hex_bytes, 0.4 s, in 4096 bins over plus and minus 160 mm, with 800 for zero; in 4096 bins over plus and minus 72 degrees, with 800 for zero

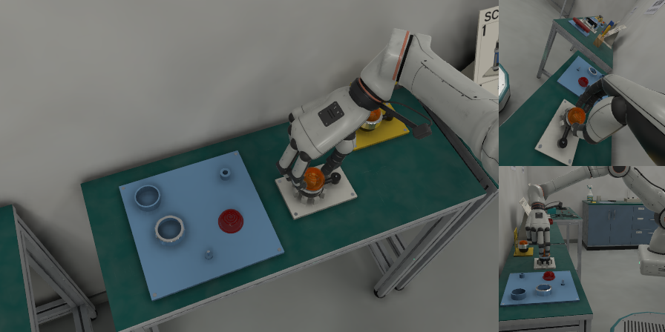R 162 813 500, 0 100 0, -93 0 -37, 38, tips 21 38 176, 34 97 178, 9 96 177, -14 60 80, -31 60 73. Camera 880, 3 84 53, 100 -4 0

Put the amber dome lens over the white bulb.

7FE7FE825800800800D5A8007E8809800800800800800800800800800800800800
